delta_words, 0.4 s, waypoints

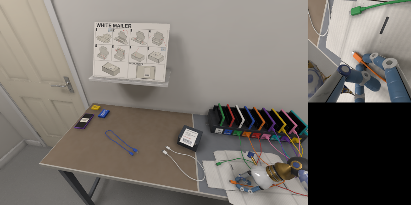R 398 697 305, -54 83 17, 79 56 -24, 24, tips 0 28 102, 14 8 146, -14 8 147. Base. Camera 719, 0 60 80, 100 0 0

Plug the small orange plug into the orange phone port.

R down 3 close 3t500500500i496499500m504498500 B500500500
